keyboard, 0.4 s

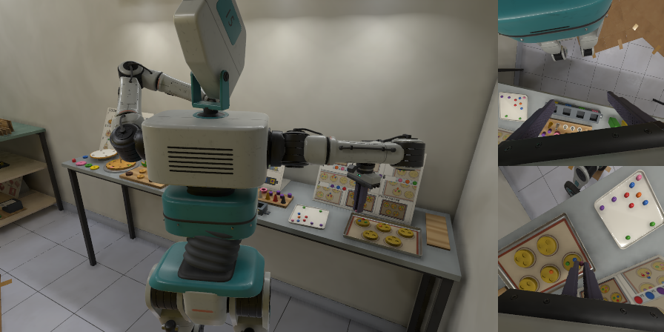R 453 620 1078, 0 100 0, -44 0 90, 11. L -123 444 1077, 0 100 0, -99 0 10, 128. Base. Camera 688, 0 38 93, 100 -1 0

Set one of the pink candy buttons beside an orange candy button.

R> d75 f4 s29 x2
